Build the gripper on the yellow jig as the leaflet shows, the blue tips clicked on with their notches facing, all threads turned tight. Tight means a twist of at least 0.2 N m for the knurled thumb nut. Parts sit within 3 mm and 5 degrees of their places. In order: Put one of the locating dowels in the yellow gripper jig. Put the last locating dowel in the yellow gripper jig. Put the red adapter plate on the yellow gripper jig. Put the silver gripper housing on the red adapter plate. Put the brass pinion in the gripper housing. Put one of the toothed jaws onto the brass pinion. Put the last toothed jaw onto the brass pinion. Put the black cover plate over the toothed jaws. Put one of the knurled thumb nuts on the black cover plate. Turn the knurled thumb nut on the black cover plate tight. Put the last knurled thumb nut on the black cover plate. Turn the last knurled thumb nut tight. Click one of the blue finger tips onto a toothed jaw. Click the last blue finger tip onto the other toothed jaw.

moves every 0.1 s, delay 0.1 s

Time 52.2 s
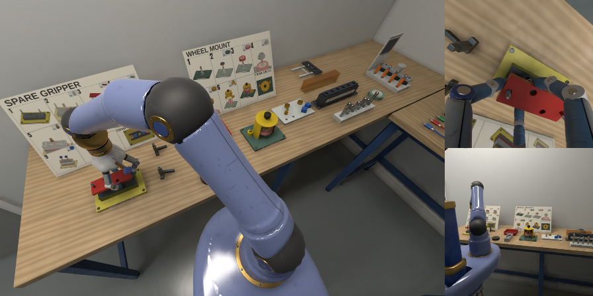C554 R415648325496600497410495456053t500467646i530518646m469518646e486550301 E486554

R501512499500500505500
R501513499500500504500
R501513499
R501510499
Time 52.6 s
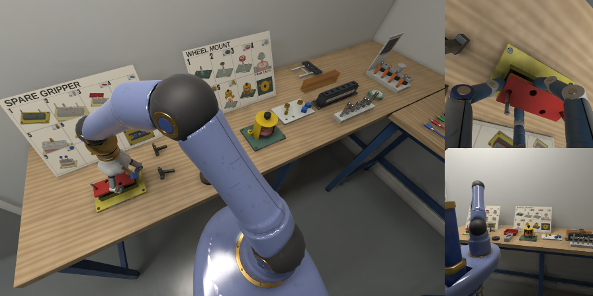C554 R416653325489599497411489456053t500467646i530518646m469519646e487549301 E486554

R501508499
R500506499
hold
hold
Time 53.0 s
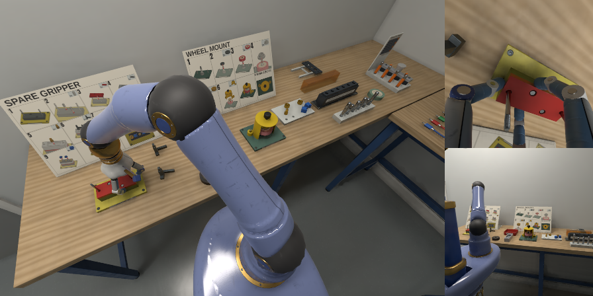C554 R416657325489599497411489456053t500467646i529518646m469519646e486550302 E486554

R500500499i481495494
hold
Rt500505499i486495496m515495496
Rt500502500i495499499m505499499
Rt500499500i501500500m499500500
Rt500499500i501501500m499501500
Rt500498500i502501500m499501500
Rt500498500i502502500m499502500
Rt500494500i505503500m496503500
Rt500488500i509505500m490507500
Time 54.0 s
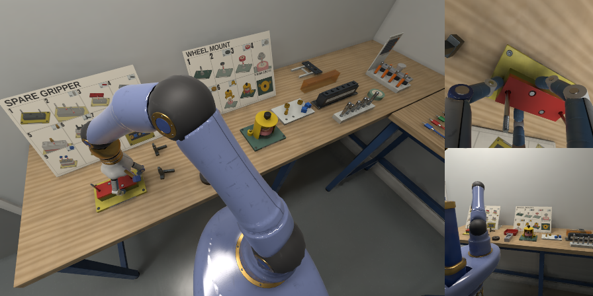C554 R416657325489599497411489456060t500463646i532520646m466520647e486550302 E486554

Rt500488500i510505500m490506500
Rm494503500
Rt500496500
hold
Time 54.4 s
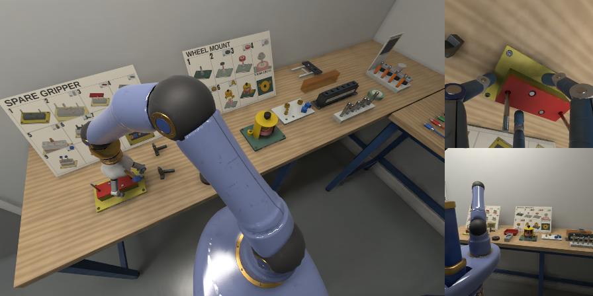C554 R416657325489599497411489456083t500451647i542525646m457525647e486550302 E486554

R501498500
R501490500
R504480501
R516472505500500499500
R530470509
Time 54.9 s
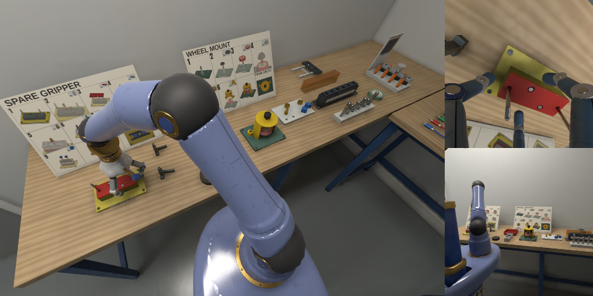C554 R416652325489599497411489456083t500450647i543525646m457525647e489548301 E486554

R542475513500500498500
R550483515
R553491516500500498500
R555495516500500497500
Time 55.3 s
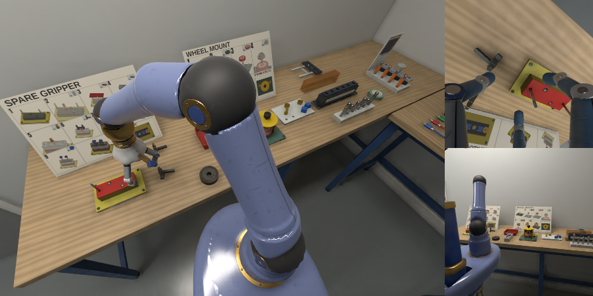C554 R433642330491600498411491456083t500450647i543525646m457525647e501540297 E486554

R555498516
R555500516501499497500
R555502516
R555504516500500497500
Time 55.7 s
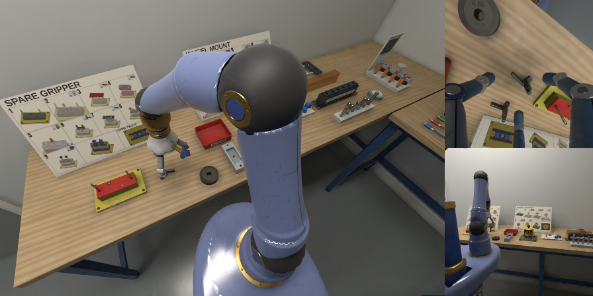C554 R457641338493600499411493455083t500450647i543525646m457525647e513535293 E486554

R555506516500500497500
R555507516
R554509516501500498500
R553510516501500497500
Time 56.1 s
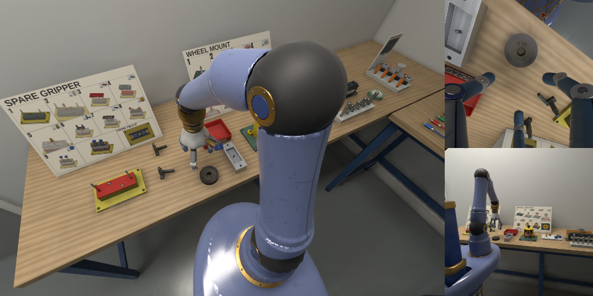C554 R481643345495600499411496455083t500450647i543525646m457525647e520533290 E486554

R550512515
R545513513500500497500
R533512510
R521511506
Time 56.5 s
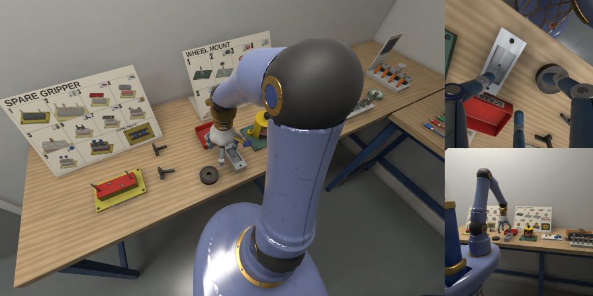C554 R502648351498600500411498455083t500450647i543525646m457525647e524534293 E486554

R510507502
R504502501
hold
hold
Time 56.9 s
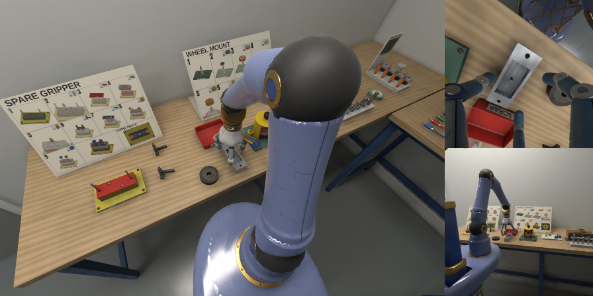C554 R508651353499600500411499455083t500450647i543525646m457525647e525534295 E486554

R500507500501500499500
R500514501
R500515501
R501513500
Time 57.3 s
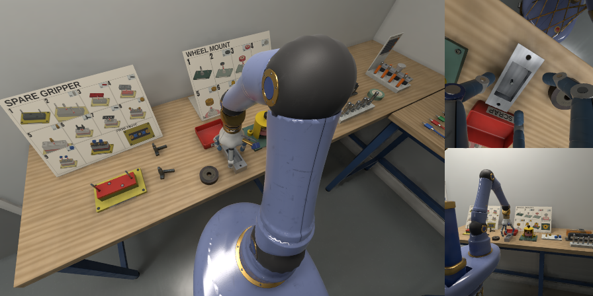C554 R508654353500600501411501455083t500450647i543525646m457525647e524535297 E486554

R501511500501501500500
R500510500
R500506500
hold
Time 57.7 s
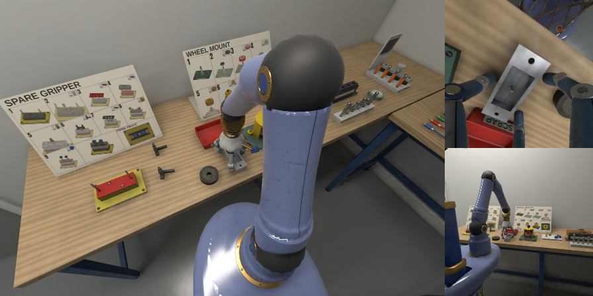C554 R508660353500600501410501455083t500450647i543525646m457525647e524536301 E486554

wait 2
Rt500503500i498498500m502499500
Rt500505500i496497500m504498500
Rt500505500
Rt500505500i496498500m504498500
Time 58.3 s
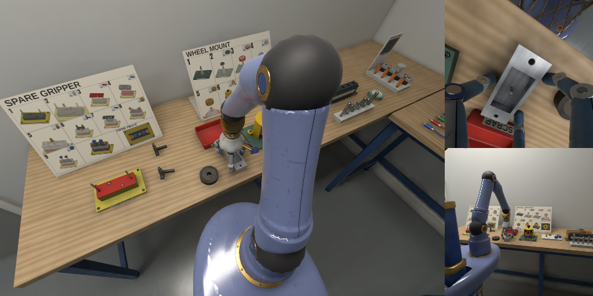C554 R508660354500600501410501455079t500452647i541524646m458524647e524537301 E486554

Rt500505500i496498500m504497500
Rt500505500i496498500m504497500
Rt500499500i496498500m504497500
Rt500499500i496498500m505498500
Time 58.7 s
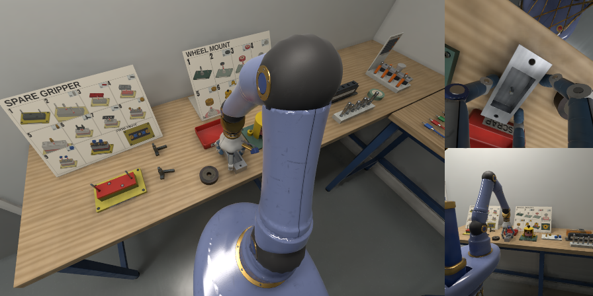C554 R508660354500600501410501456070t500457647i537521646m463521647e524537301 E486554

Ri496498500m505498500
Ri496498500m505498500
Ri496498500m505497500
Ri496497500m505497500
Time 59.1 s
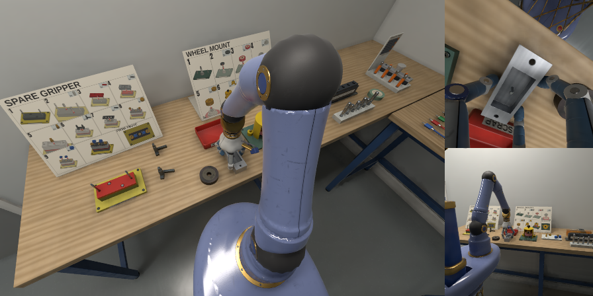C554 R508660354500600501410501455063t500456647i532519646m468519647e524537301 E486554

Rm500499500
Ri496497500
Ri496497500
Ri496497500
Ri496496500
Ri495496500
hold
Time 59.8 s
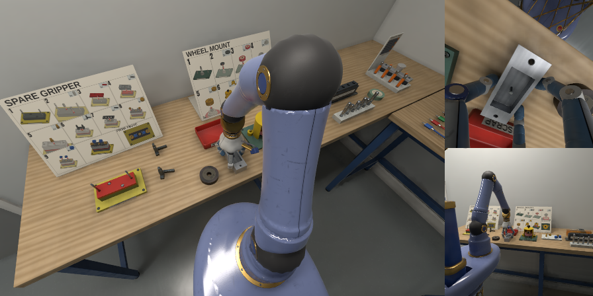C554 R508660353500600501410501456059t500455647i528517647m469518647e524537301 E486554

Ri494495499
Ri494495499
Rt500504500i495496498m505497499
Rt500511498i489492495m512493496
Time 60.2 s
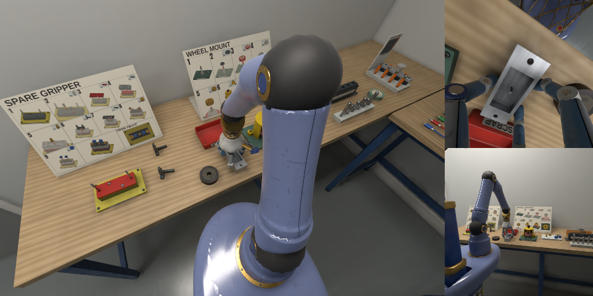C554 R508660353500600501410501456057t500455647i524516648m469518647e524537301 E486554

Rt500517496i483488491m519489493
Rt500518496i483486491m516489493
Rt500520495i487486493m511489495
Rt500519496i491485494m506489497
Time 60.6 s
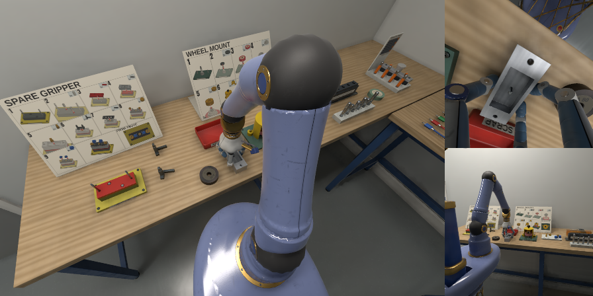C554 R508660354500600501410501455043t500457647i516515645m481515644e524537301 E486554

Rt500518496i492485495m504488497
Ri493484495
R500498500
R498489499i494483494m504487497
R494479496500503500500
R483473486500509501500t500520495i495483494m503488496
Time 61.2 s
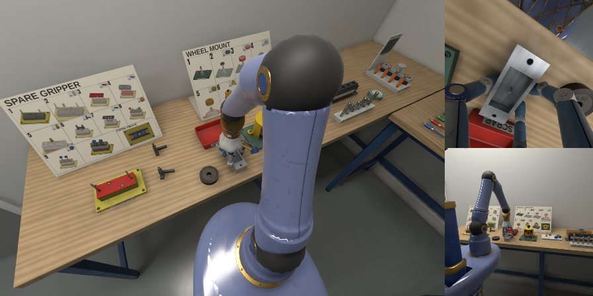C554 R508659353500600501410501456043t500455647i516514645m480514645e524536300 E486554

R470470477500515501500
R461472472500520501500i496483494m502489496
R455475471500523501500
R452479473499524501500i497483495m501489498
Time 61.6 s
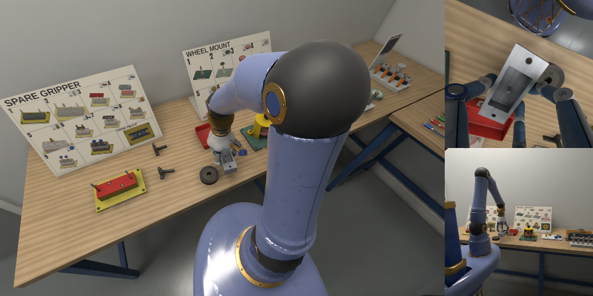C554 R497647345499600502403500475043t500454647i516512645m480512644e523532287 E486554

R450481475499524502500
R449483478500524502500i497484495m500488498
R448484480500525502500
R445485483499525502500
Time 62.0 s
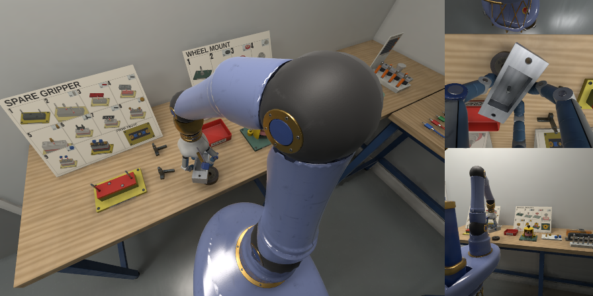C554 R476639334498600502401498511044t500454647i516512645m480512645e521531281 E486554

R444487486499525502500
R442487490499526502500
R443488493499525502500
R442489496499525502500e468512514
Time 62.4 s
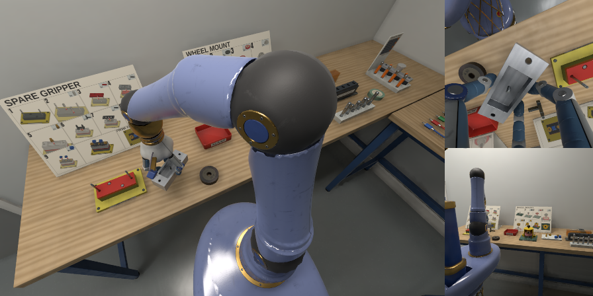C554 R452633327497600502412496547044t500454647i516512645m480512645e514533286 E486554

R443491499499525502500
R442492502499525502500
R444494506500523502500
R453497507500519502500
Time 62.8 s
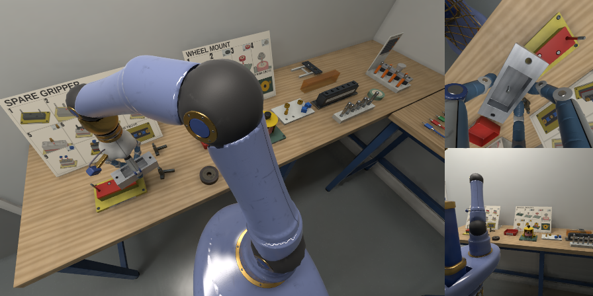C554 R427629326496600501436497577044t500454647i516512645m480512645e498540292 E486554

R464501506500515502500
R479507504500509502500
R492512502
R499508501
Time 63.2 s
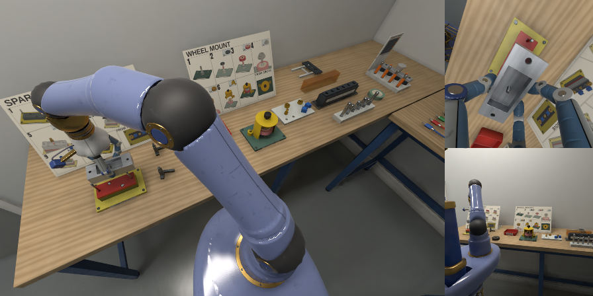C554 R411631328495600502455496589044t500454647i516512645m480512645e486548296 E486554

R500501501500500501500
Ri498485496
R501498500
hold
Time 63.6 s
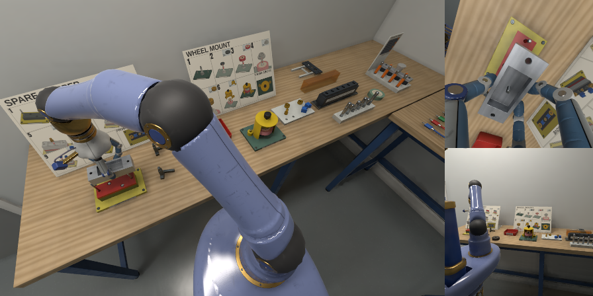C554 R410633329494600502456496590044t500454647i516512645m480512645e486548297 E486554

R497499497500500499500
R493500494499499499500
R491500493499499499500
R493500494499499499500
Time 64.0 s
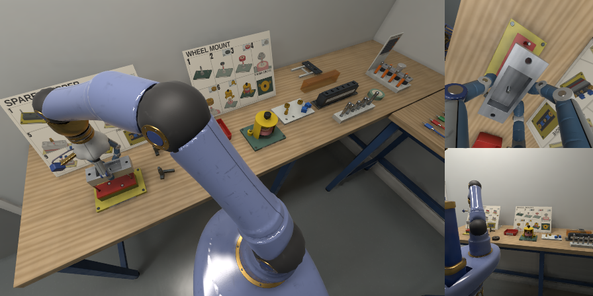C554 R409633328495600502456496589044t500454647i516512645m480512645e484549296 E486554

R494500496499500499500
R496500497499500499500
R497500498
R499501499
